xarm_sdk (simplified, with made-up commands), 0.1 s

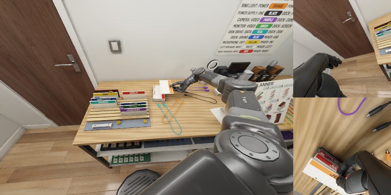R 506 -523 91, 54 83 -14, -8 -12 -99, 0, tips 15 40 124, 23 54 125, 7 54 125, -11 43 56, -22 42 51. L 271 340 477, 0 0 -100, -100 0 0, 96, tips 15 12 123, 21 -106 124, 4 -106 125, -13 -107 122, -28 -104 102. Base. Head -30 44. Camera 75 -42 583, 61 -36 -71, -50 -87 1
right.set_servo_cartesian([505.9, -523.5, 91.4, -98.0, 0.0, -32.8])
right.set_gripper_position(0)
right.move_thumb(15.1, 39.9, 124.0)
right.move_index(23.4, 53.9, 125.2)
right.move_middle(6.8, 54.2, 124.8)
right.move_ring(-10.5, 42.6, 55.9)
right.move_little(-22.1, 41.9, 50.9)
left.set_servo_cartesian([271.2, 339.7, 477.0, -180.0, 0.2, -90.1])
left.set_gripper_position(850)
left.move_thumb(15.0, 12.0, 123.1)
left.move_index(21.1, -105.7, 124.2)
left.move_middle(4.0, -106.2, 125.3)
left.move_ring(-12.6, -106.9, 121.5)
left.move_little(-28.2, -104.4, 102.2)
base.move(0.0, 0.0, 0.0)
head.move(-29.7, 43.9)

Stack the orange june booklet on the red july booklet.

right.set_servo_cartesian([518.6, -505.5, 97.3, -99.0, 0.5, -33.3])
right.move_thumb(17.0, 55.9, 117.9)
right.move_index(22.0, 46.2, 122.4)
right.move_middle(6.0, 47.5, 121.6)
right.move_ring(-10.7, 42.8, 55.5)
right.move_little(-21.7, 41.9, 51.1)
left.set_servo_cartesian([271.2, 339.8, 477.0, -180.0, 0.2, -90.1])
base.move(-0.1, -0.2, 0.0)
